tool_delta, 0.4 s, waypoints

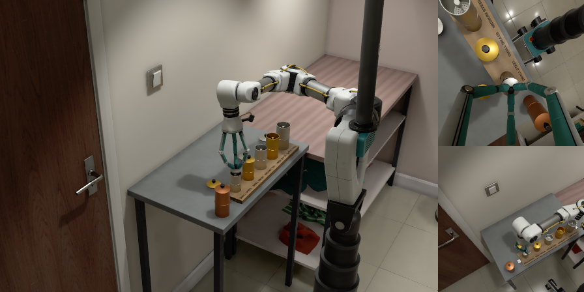R 68 1097 1722, 10 99 -11, -6 -10 -99, 8, tips 0 -10 198, 8 5 198, -10 6 198. Base. Camera 1223, 0 51 86, 100 0 0

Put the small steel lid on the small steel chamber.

R499500507500500500516t500521491i470485485m528484485 B500500500
